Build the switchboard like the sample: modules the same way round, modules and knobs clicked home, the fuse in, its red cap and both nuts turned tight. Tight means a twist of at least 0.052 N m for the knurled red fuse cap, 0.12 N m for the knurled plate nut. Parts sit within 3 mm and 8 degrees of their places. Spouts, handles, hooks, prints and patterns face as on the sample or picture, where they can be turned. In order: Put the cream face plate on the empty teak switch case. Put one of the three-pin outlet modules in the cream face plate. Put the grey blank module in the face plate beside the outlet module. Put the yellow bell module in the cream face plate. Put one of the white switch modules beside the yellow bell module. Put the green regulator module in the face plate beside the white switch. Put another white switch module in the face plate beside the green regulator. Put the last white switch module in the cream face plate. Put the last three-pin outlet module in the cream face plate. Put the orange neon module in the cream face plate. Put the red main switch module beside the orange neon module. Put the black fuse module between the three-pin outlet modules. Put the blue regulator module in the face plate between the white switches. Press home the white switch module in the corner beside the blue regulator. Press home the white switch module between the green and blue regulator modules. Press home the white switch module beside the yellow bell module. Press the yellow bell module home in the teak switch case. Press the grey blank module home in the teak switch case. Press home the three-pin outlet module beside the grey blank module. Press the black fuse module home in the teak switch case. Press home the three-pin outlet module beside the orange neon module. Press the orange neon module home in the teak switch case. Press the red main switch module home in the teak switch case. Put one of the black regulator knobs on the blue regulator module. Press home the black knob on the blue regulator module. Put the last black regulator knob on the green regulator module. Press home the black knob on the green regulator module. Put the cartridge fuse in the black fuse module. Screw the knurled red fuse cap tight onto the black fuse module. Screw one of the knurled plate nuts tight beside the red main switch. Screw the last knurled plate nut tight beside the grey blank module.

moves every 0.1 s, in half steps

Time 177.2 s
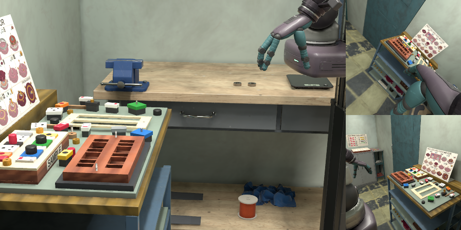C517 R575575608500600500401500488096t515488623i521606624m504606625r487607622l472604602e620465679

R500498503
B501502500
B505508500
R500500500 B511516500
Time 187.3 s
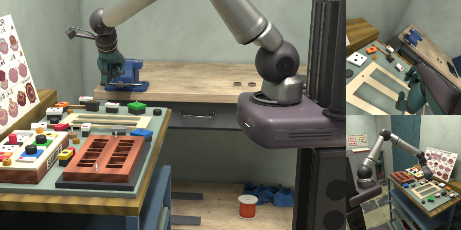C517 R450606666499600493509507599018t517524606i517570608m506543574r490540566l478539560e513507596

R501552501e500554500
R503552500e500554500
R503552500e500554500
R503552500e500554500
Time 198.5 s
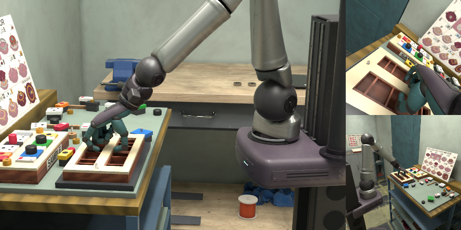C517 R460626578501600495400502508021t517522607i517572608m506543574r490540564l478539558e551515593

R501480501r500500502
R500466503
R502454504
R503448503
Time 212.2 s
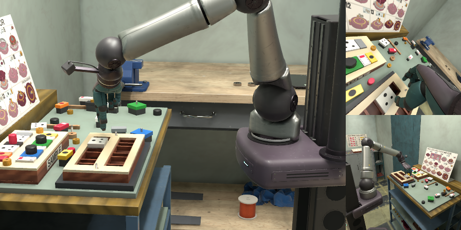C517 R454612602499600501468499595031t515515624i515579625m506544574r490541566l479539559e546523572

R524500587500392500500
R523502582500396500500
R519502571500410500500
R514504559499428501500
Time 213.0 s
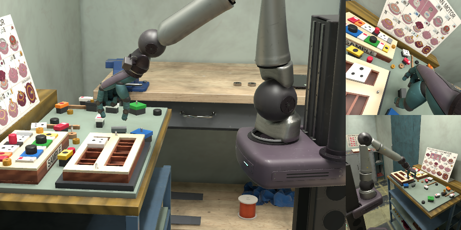C517 R460614623500600499405500532033t515514624i515579625m506543574r490541566l479539559e558513603

R510518539500454500500
R510524539500456500500
R509528538501456501500
R507526534500460503500
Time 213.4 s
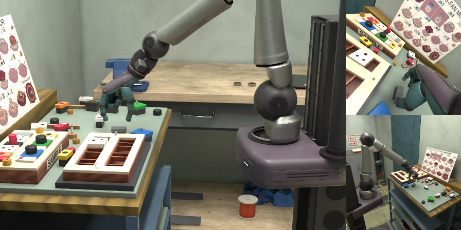C517 R461618629501600500400501506033t515514624i515579625m506543574r490541566l479539559e555513609

R506522529500466503500
R504514520500478503500
hold
R502502504500496500500
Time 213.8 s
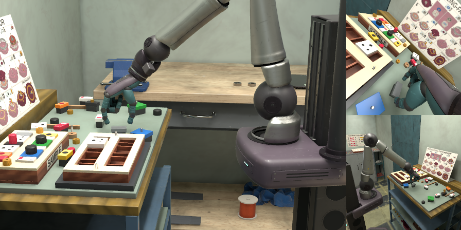C517 R461621633499600500400499491033t515514624i515579625m506543574r490541566l479539559e552514614

hold
hold
R503500500
hold
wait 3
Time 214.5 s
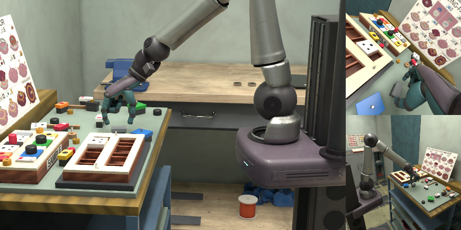C517 R462622633500600500400500491033t515514624i515579625m506543574r490541566l479539559e552514614

hold
R503500500
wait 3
R503504500
R503512500
R503520500
R501526501t500506500i500495500
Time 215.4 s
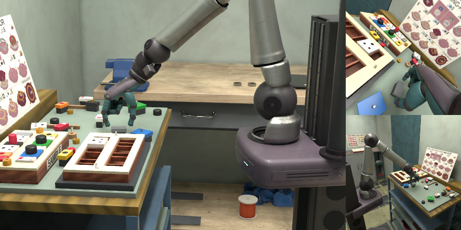C517 R462623633500600500400500490033t515514624i515579625m506543574r490541566l479539559e551514615

R501522501
Ri500495500
R501504501t500504500i500495500
Rt500502500i500497500
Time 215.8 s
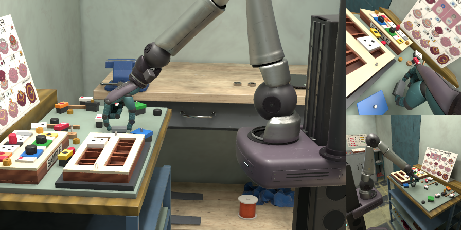C517 R462626633500600500400500491026t515518624i515575626m506543574r490541566l479539559e549514616

Rt501509499i501491499m500500498r500500498l500500499
Rt501515497i502485497m500500497r500500497l500500497
Rt501517496i502483496m500500497l501500497
Rt501518496i502482495m500500497r500500497
R503496500m500500497r500500497l501501498
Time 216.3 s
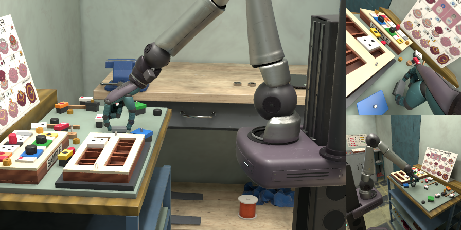C517 R462626633500600500400500491024t515520624i516573625m506543571r490540563l479539556e549515616

R503486500i502482496m500500497l500500498
R501466496m500500497r500500497l500500498
R497442489500502500500m500500497l500500498
R491428468500506500500
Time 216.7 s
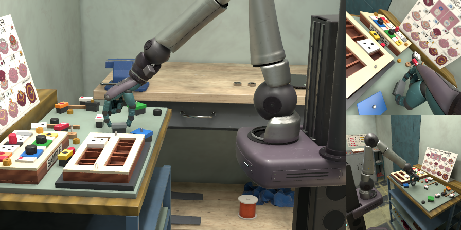C517 R462622632500600500400500491024t515520624i516573625m506544567r490540559l479540554e552514614

R485426446500510500500m500500497r500501497l500501498
R479438419500514500500
R471456398500518500500
R470476390500520500500i501482496m500501498r500501499l500501499
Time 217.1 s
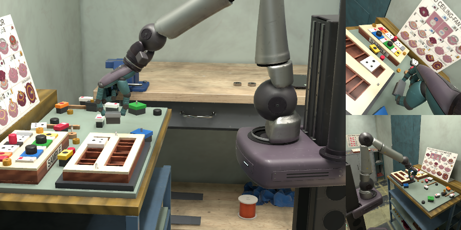C517 R458611620500600500400500498024t515520624i516573625m506544564r490541557l478541552e559512609

R471492392499520501500
R476502411499516501500
R481510434499512501500r499501499
R490510461500508500500
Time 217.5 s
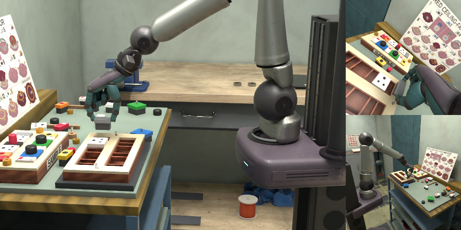C517 R454611604500600500400500507024t515520624i514573625m506545563r490542556l478542551e557513604

R495506482
hold
hold
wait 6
R503502500
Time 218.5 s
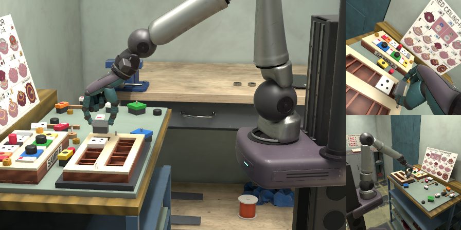C517 R453612601500600500400500509024t515520624i514573625m506545563r490543556l478542551e555513603

R503508500497498500500
R503516500
R501522501
R501524501
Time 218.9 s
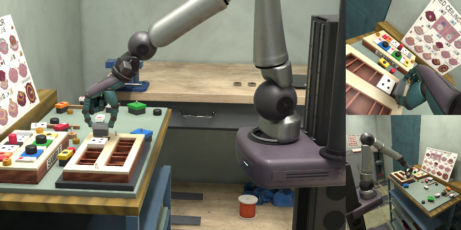C517 R453614601500600499400500509024t515520624i514573625m506545563r490543556l478542551e554513603

R501520501
R501516501
R501510501
R501508501
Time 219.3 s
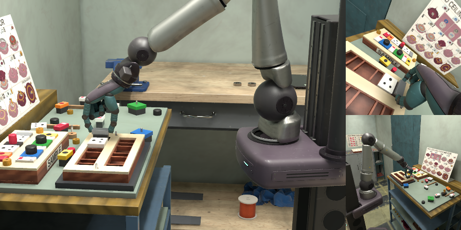C517 R453617601500600499400500509024t515520624i514573625m506545563r490543556l478542551e552514603

R501508501
hold
hold
Rt500518496i503482496r500501500
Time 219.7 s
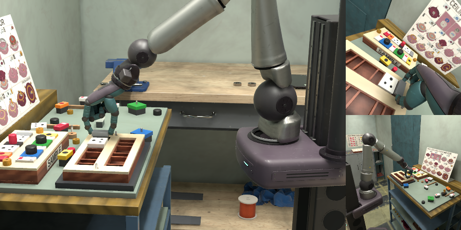C517 R453619601500600499400500508024t515520624i514573625m506545563r490543556l478542551e551514603

hold
hold
R501506501t502526494i503474493
R501512501t502528492i503472491
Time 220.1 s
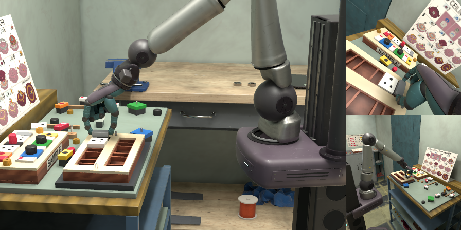C517 R453619601500600499400500509024t514520624i515573625m506545563r490543556l478542551e551514602

R503516503t502529492
R503516503
R503516503i505472492
Rt502522495i504479495
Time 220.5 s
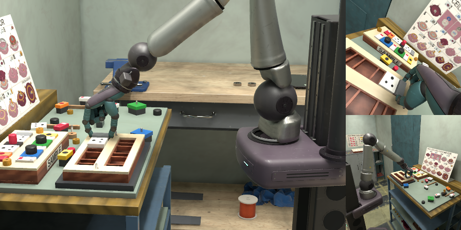C517 R453621601500600499400500508024t514520624i514573625m506545563r490543556l478542551e550514602

R503500500t500508499i501493499
R503496500t500499500i499501500
R501494501t500497500i499503500
Rt500495500i499504500
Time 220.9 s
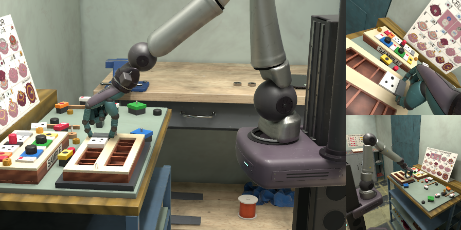C517 R453621601500600499400500509027t514518624i514575625m506545563r490543556l478542551e550514602

Rt501494500i500505500m500499505r500498503l501498502
R501496501t501496500m500498507r500499503l501497503
R501488501500498500500t501499500i501502500m500499509r500498506l500499504
R500476500500496500500m500500506r500499504l500499503
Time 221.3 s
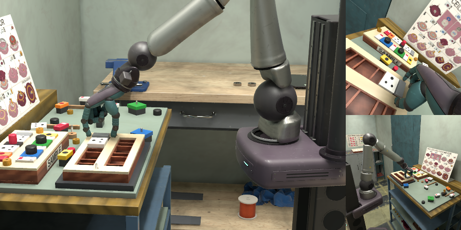C517 R453620601500600499400500508033t515513624i514580625m506543570r490541560l479539554e550514602

R495462493500484500500m500501504
R488456486500470500500r500500502l500500502
R477466474500450500500r500500502l501500502
R469480466500434500500m500500501r500500502
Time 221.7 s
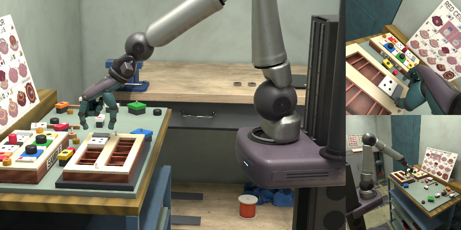C517 R451614599501600499400500493033t515514624i515580625m506544573r490541563l478539557e552514606

R458492457500416500500r500500502l501500502
R451496450499402501500r500500502
R446502443499390501500l500500502
R443510441497386503500
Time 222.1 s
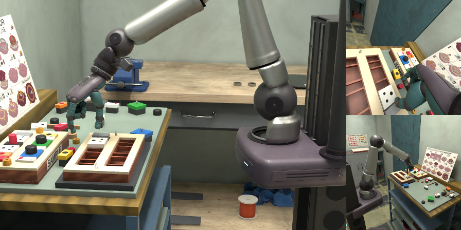C517 R443613591501600500418501443033t515514624i515580625m506544574r490541565l479539559e539518616

R446524443497390503500
R452540451499404501500
R466544464499424501500
R477538474499448501500
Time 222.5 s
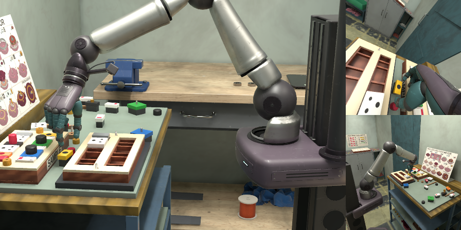C517 R434619582501600500463500407033t515514624i515580625m506544574r490541566l479539560e519530624

R488522486499468501500
R495510493
hold
hold
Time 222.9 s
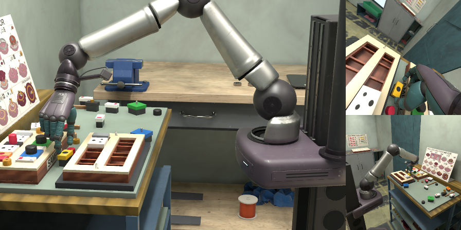C517 R432622580500600500476500403033t515514624i515580625m506544574r490541566l479539560e514534625

hold
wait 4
R503504500
R503512500
R503520500
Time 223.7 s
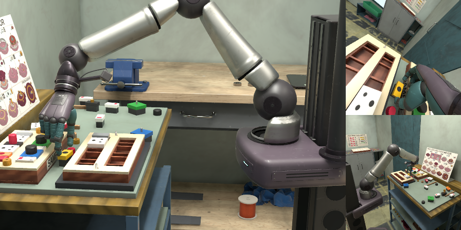C517 R432623580500600500476500403033t515514624i515580625m506544574r490541566l479539560e514534625

R500524500t500505500i500495500
R500520500
R501512501t500505500i500495500
Rt500504500i500495500
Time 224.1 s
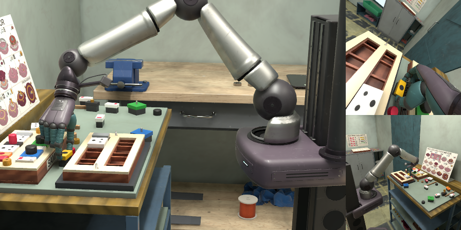C517 R432626580500600500476500403027t515518624i515575625m506544574r490541566l479539560e512536626

Rt500499500i500498500
Rt500505499i501494499m500500499l500500499
Rt501512498i502488498m500500497r500500497l501500497
Rt501518497i502484497
Rm500500497r500500497l501501497
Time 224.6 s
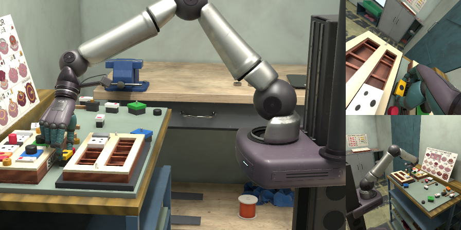C517 R432626580500600500476500403024t515519624i515573625m506544572r490541564l479539557e512536626

R501494501t502518496i502483496m500500497r500500497l501501497
R503486500m500500497
R504466501500502500500m500500497r500500497l500500498
R506442503500506500500t501517497m500500497r500500497l500500498
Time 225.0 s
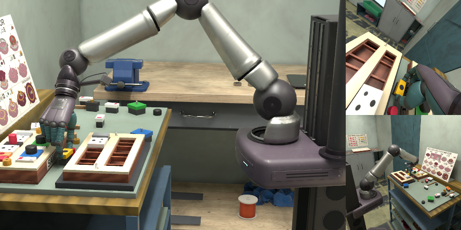C517 R432625580500600500476500403024t516520624i516574625m506544568r490541560l479540554e513535625

R516420509500518500500
R533408517500534500500m500500497r500501497l500501498
R554410527500554500500
R574424537500576500500
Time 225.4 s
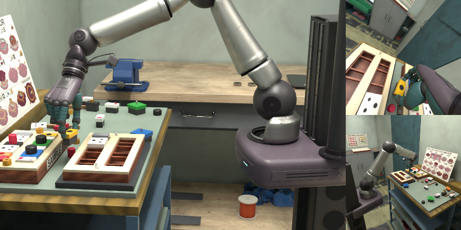C517 R437610582500600500460500408024t515520624i516573625m507544565r490541557l479541552e525525623

R589450545500592500500m500501498r500501499l500501499
R599476552500604500500
R599498552500604500500
R590514546500594500500
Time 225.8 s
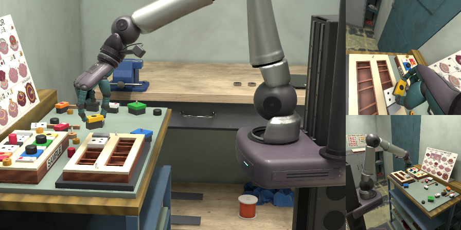C517 R452605590500600500416500445024t515520624i516573625m507545563r490542556l478542551e552514614

R580526543500584500500
R570534536500574500500
R561538534500564500500
R551540527500554500500
